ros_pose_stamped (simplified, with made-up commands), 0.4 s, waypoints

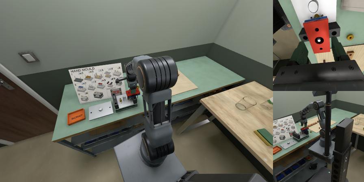R 465 -73 171, 0 1 -100, 99 -15 0, 60. Base. Head -28 48. Camera 9 129 696, 59 -31 -74, -47 -88 0
pose: {position: {x: 0.4652, y: -0.0726, z: 0.1707}, orientation: {x: -0.758, y: -0.652, z: -0.002, w: 0.004}}
gripper: {position: 0.0604}
base: {forward: 0.0000, left: 0.0000, turn_left: 0.000}
head: {pan: -0.489, tilt: 0.836}

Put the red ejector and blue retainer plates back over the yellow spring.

pose: {position: {x: 0.4637, y: -0.0796, z: 0.1616}, orientation: {x: -0.758, y: -0.653, z: 0.002, w: 0.002}}
gripper: {position: 0.0744}
